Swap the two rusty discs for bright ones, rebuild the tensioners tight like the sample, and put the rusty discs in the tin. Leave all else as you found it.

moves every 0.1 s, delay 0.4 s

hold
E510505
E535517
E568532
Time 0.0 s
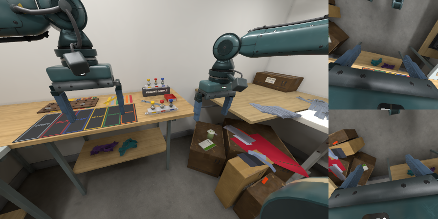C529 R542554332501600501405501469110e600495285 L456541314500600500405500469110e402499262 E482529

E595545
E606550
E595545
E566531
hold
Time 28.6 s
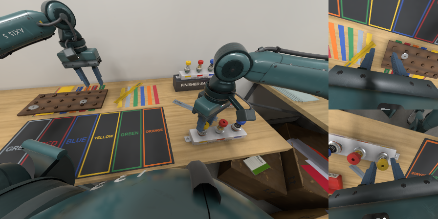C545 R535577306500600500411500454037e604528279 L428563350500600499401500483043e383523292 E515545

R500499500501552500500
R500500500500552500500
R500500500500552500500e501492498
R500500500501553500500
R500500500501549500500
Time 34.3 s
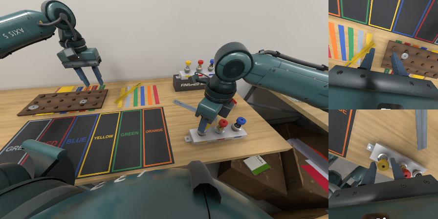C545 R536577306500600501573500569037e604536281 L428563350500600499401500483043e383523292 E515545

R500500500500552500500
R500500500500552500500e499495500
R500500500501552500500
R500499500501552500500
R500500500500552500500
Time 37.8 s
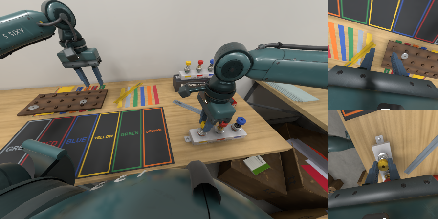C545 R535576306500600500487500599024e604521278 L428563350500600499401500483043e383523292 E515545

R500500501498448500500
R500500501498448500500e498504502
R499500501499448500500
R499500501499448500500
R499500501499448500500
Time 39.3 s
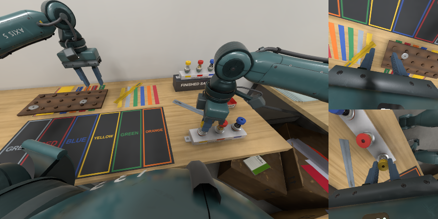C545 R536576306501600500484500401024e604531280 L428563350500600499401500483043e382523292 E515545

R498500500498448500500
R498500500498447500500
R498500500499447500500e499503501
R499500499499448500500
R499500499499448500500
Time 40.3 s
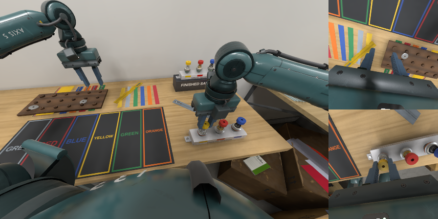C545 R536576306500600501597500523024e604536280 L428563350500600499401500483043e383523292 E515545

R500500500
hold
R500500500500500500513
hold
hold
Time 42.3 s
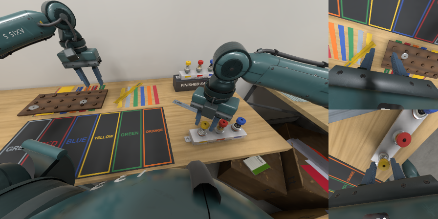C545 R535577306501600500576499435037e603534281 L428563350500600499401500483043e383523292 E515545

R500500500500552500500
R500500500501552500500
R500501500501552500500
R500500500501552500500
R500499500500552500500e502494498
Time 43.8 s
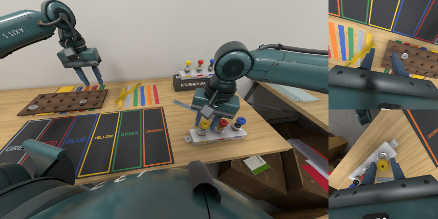C545 R535576306500600500412500547037e604525279 L428562350500600499401500483043e383523292 E515545

hold
hold
hold
R499500501500496501500e500497499
R499500501500478501500
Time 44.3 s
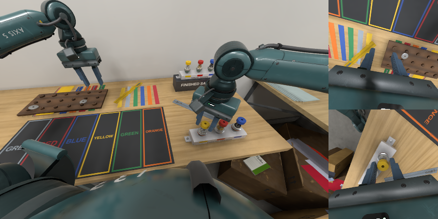C545 R535576306500600500422500563030e604524279 L428562350500600499401500483043e383523292 E515545

R499500501500458500500
R499500501500448500500
R499500501499446500500
R499500501499446500500
R499500501499447500500e498503502
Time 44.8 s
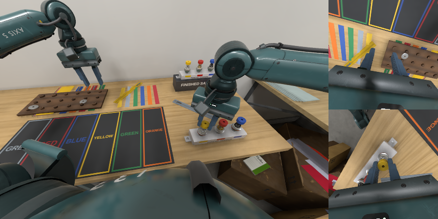C545 R535576306500600500410500544024e604524279 L428562350500600499401500483043e383523292 E515545

R499500501499447500500
R499500501499446500500
R498500501499446500500
R498500501499446500500
R498500501499446500500
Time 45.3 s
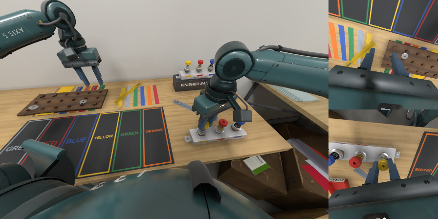C545 R536576306500600500414500449024e604528279 L428562350500600499401500483043e382523292 E515545

R498499501499447501500e499503501
R498499500499447501500
R498499500499446500500
R498499500499446500500
R498499500498446500500
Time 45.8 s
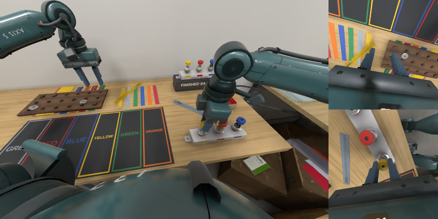C545 R536576306501600500486500401024e604531280 L428563350500600499401500483043e382523292 E515545

R498499500498446500500e499501501
R498499500499446500500
R499499500499446500500
R499499500499450500500
R499499500499469500500
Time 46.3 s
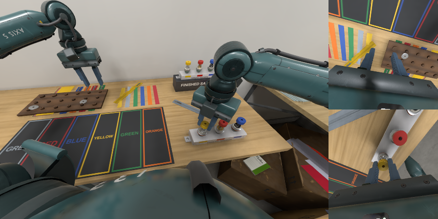C545 R536576306501600500582500442024e603534280 L428563350500600499401500483043e382523292 E515545

R499498500
R499498500500498500500
hold
hold
R500499500500522500500
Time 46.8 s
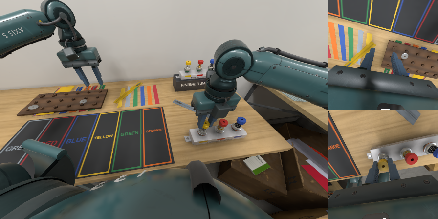C545 R536576306501600500599499515024e603535281 L428562350500600499401500483043e383523292 E515545

R500498500501544500500e501494499
R500498499501553500500
R500499499501553500500
R500500500500553500500
R500500500500553500500e501494499
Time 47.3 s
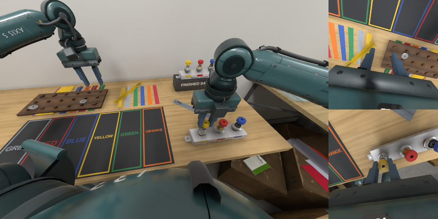C545 R536575306501600500600499494024e603535281 L428562350500600499401500483043e383523292 E515545

R500500500501553500500
R500500500501553500500
R500500500500553500500e502493498
R500500500500553500500
R500499500501553500500
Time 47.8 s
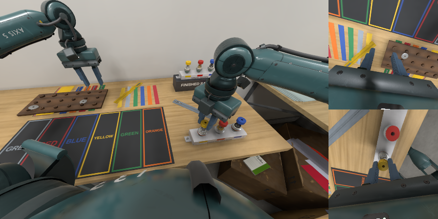C545 R535575306501600500549499413024e603532280 L428563350500600499401500483043e383524292 E515545

R500500500501553500500
R500500500501553500500
R500500500500552500500e501492498
R500500500500552500500
R500499500501549500500
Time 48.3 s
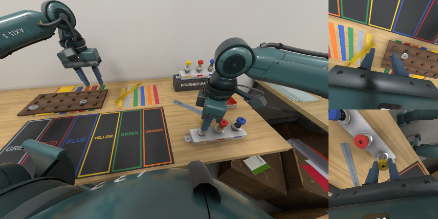C545 R535575306500600500454500411024e604529280 L428563350500600499401500483043e383523292 E515545

R500500500501531500500
R500500500500511500500
hold
R500500500500500500500
R500499500
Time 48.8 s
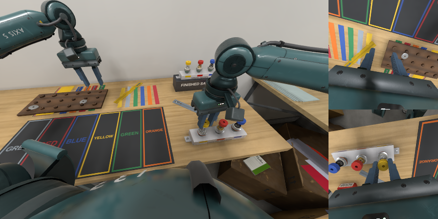C545 R535574306500600500401500484024e604526279 L428563350500600499401500483043e383523292 E515545

R500494500
R499489501
R494488504
R487489509
R477494516
R470500521
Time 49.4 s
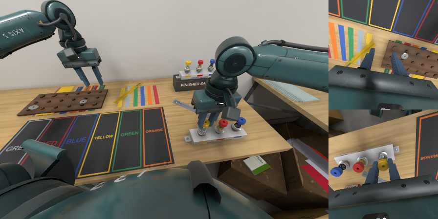C545 R535574306500600500401500488024e604525279 L428563350500600499401500483043e383523292 E515545

R469507521e469499517
R473514518
R481523513
R489533508
R495539504
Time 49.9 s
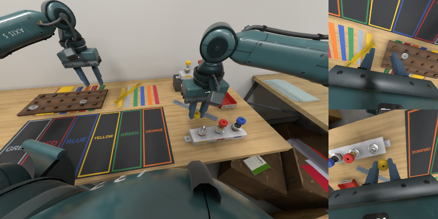C545 R526569312500600500401500488024e594523285 L428563350500600499401500483043e383523292 E515545

R498541501
R500533499
R500522499
R500513500
R500508500500500500516e500500500
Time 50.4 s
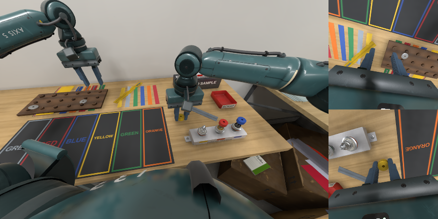C545 R517583319500600500401500488024e585529290 L428562350500600499401500483043e383523292 E515545

R500504500
R500504500
hold
hold
hold
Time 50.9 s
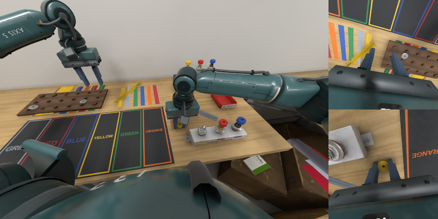C545 R517595319500600500401500488025e585535291 L428562350500600499401500483043e383523292 E515545

hold
R497498499
R497491499
R499477500
R500466500
R503460499
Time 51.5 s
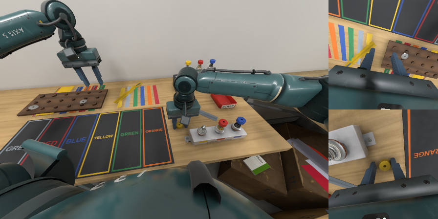C545 R518595319500600500401500488040e586534291 L428562350500600499401500483043e382523293 E515545

R506461496
R512468491500500501500
R518478487499500502500
R526488482499500503500e531495483
R531495479499500504500e537499478
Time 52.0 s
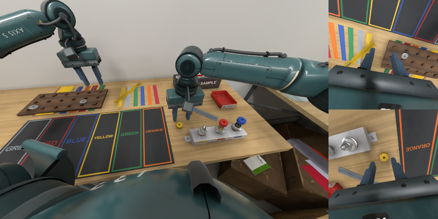C545 R518579318500600500401500488040e586528290 L428562350500600499401500483043e383523292 E515545

R529502480499500504500
R522509485
R513518491500500501500
R506525496
R502524498
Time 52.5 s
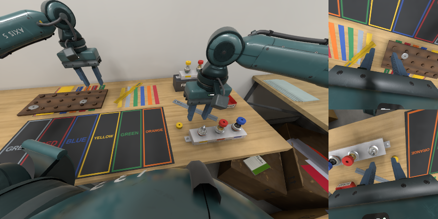C545 R530571309494600499401494488040e599524282 L428562350500600499401500483043e383523292 E515545

R501518499
R500511500
R500507500
hold
R500502500
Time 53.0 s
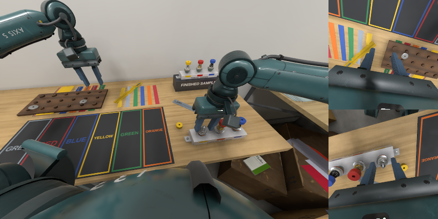C545 R535581305493600499401493488040e607530277 L428562350500600499401500483043e383523292 E515545

hold
hold
hold
hold
R500499501500500500460
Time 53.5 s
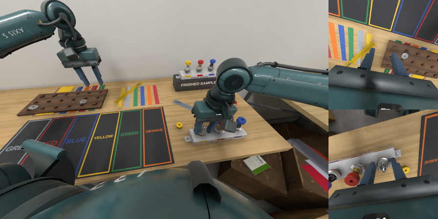C545 R535584305493600499401493488040e607532277 L428562350500600499401500483043e383523292 E515545

hold
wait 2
R500500499
hold
R500500500
hold
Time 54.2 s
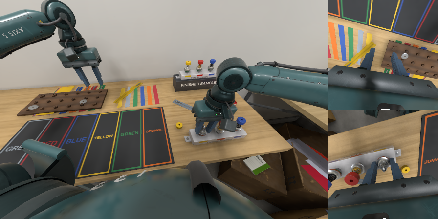C545 R536584306493600499401493488033e607532277 L428562350500600499401500483043e383523292 E515545

hold
hold
R500496500
R500492500
R500485500
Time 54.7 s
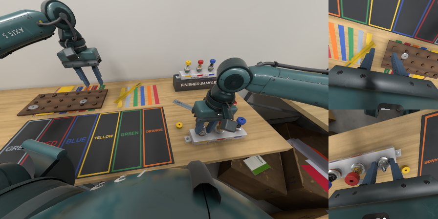C545 R536584306493600499401493488033e607532277 L428562350500600499401500483043e383523292 E515545

R500479500
R500478500
R500480500
R500486500
R500492500
R500496500
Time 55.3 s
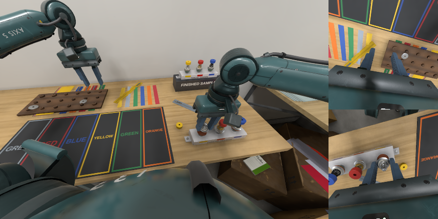C545 R536578305493600499401493488033e607529277 L428562350500600499401500483043e383523292 E515545

R500498500
hold
hold
R499500504
R497501509
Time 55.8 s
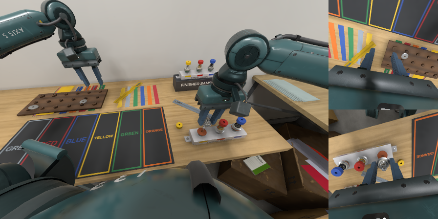C545 R536571306493600499401493488033e607526277 L428562350500600499401500483043e383523292 E515545

R495502518e490499508
R493502526e485497511
R492503531
R492506531500500500500
R493510525
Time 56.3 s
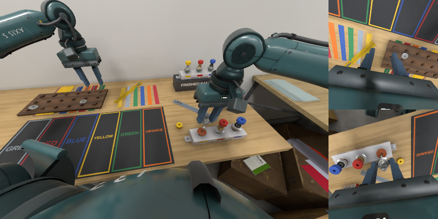C545 R535571308493600499401493488033e606526278 L428562350500600499401500483043e383523292 E515545

R495516518
R497524511
R498531505
R500533501501500498500
R500531500501500496500
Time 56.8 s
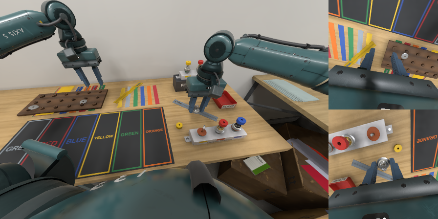C545 R531575323493600499401493488033e597527284 L428563350500600499401500483043e383523292 E515545

R500524500501500495500
R500516500501500496500
R500510500500500498500e498500501
R500507500500500499510
R500503500
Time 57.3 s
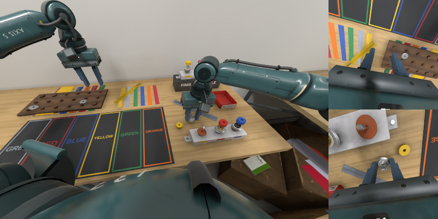C545 R531591326497600500401497488033e595535286 L428563350500600499401500483043e383523292 E515545

hold
hold
hold
hold
R499496499
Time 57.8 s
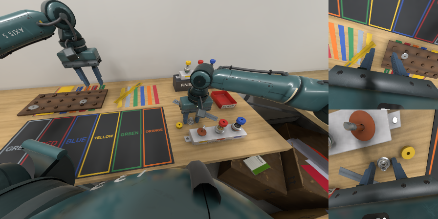C545 R531595326500600500401500488043e593535287 L428562350500600499401500483043e383523292 E515545

R499488499
R500474500
R501463500
R501459498
R502461494
R504470485e507482493
R507480476
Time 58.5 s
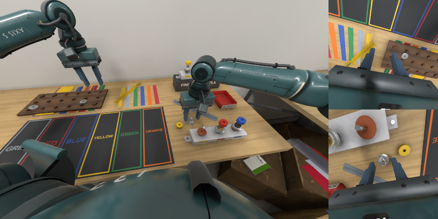C545 R531587325500600500401500488043e593533287 L428562350500600499401500483043e383523292 E515545

R509489468
R510498465
R508507471
R505515480
R502525489
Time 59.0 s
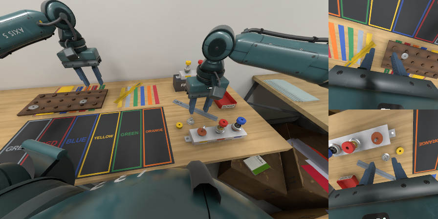C545 R532571319500600501401500488043e597524284 L428562350500600499401500483043e383523292 E515545

R501530496
R500526499
R500517500
R500508500
hold
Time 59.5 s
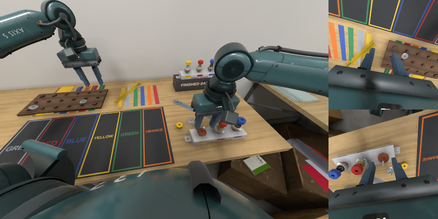C545 R535577306500600500401500488043e604527279 L428562350500600499401500483043e383523292 E515545

hold
R500500500500500500460
R500500500500500500460
R500500500500500500463
hold
hold
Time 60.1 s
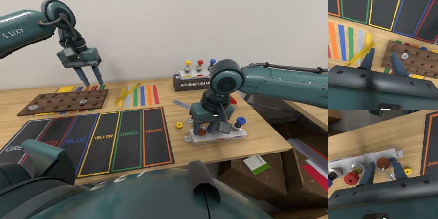C545 R536585305500600500401500488043e605531279 L428562350500600499401500483043e383523292 E515545

hold
R500494500
R500487500e500491499
R500476500e500485498
R500469501e499483498
R503471504e500485497
R507478508
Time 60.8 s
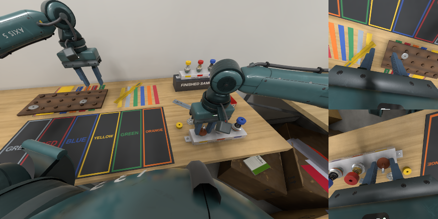C545 R536585305500600500401500488033e605531279 L428562350500600499401500483043e383523292 E515545

R515487516
R522494525
R529499532
R533500536499500500500
R535501538
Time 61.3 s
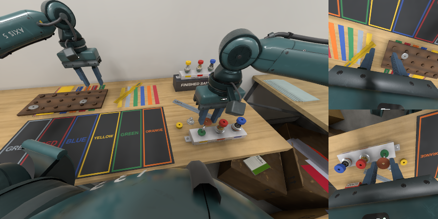C545 R537570307500600500401500488033e605523278 L428563350500600499401500483043e383523292 E515545

R535501539
R535500539e498501502
R534500539e494498505
R534501538e491500508
R532503537e488501510
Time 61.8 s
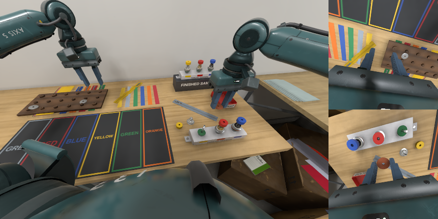C545 R553569324499600499401499488033e607525276 L428562350500600499401500483043e383523292 E515545

R527509532
R521516525
R514525517
R508529510
R503525504500500500500
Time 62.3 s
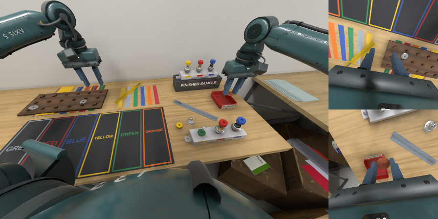C545 R572569345499600499401499488033e604526279 L428563350500600499401500483043e383523292 E515545

R500516501
R500508500
R500503500
hold
hold
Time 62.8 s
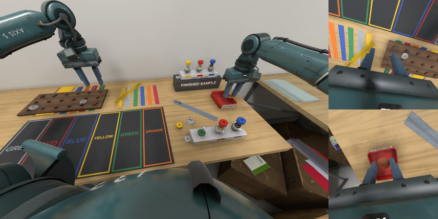C545 R580581353500600500401500488033e601532282 L428563350500600499401500483043e383523292 E515545

R499504502
R499510504
R500517503
R501521501
R501518500
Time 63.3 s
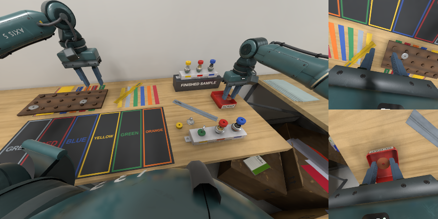C545 R580584353500600500401500488033e601533282 L428563350500600499401500483043e383523292 E515545

R500512500500500500510
R500506500500500500508
hold
hold
hold
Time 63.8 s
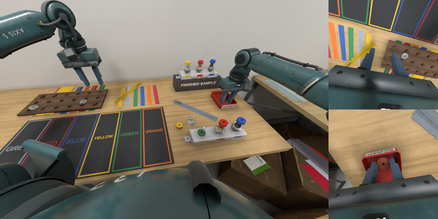C545 R580592354500600500401500488033e600538283 L428563350500600499401500483043e383523292 E515545

hold
R500494500e500493500 L496502501e500500500
R500488500 L490504502500499500500e497502496
R500478500 L480508505
R500469500 L471512507500499500500
R500460500 L463515509500498500500
R500458499 L459517510
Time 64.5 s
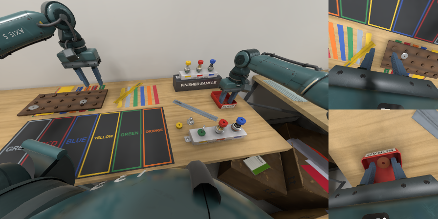C545 R580592354500600500401500488041e600537283 L427563350500600499401500483043e382524292 E515545

R502464495 L459517510501499500500
R505473489 L461517509501498500500
R509482480e519489483 L469519507
R513488471 L478521505500499501500
R516493463 L488519503
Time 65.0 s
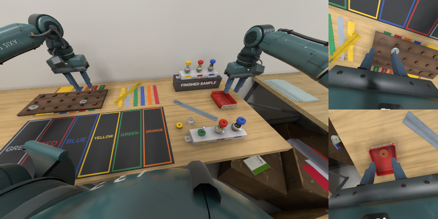C545 R580573354500600500401500488041e599529283 L409571355501600499402500480043e379528288 E515545

R519494458 L495515502
R520495456 L499509501
R519495457 L500505500
R517496461 L500503500
R514496467
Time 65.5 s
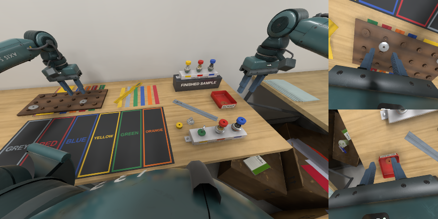C545 R585565341500600500401500488041e610525273 L397580358500600499402500478043e377532285 E515545

R510497476
R506499486
R503500494
R501500498500500500500
R500500500e500496499
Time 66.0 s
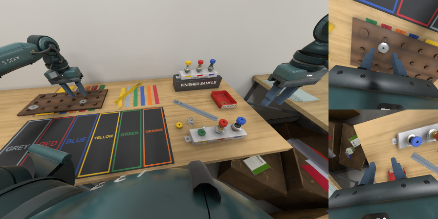C545 R594563318500600500401500488041e624526255 L396583358500600500402500478043e377532285 E515545

hold
hold
hold
hold
hold
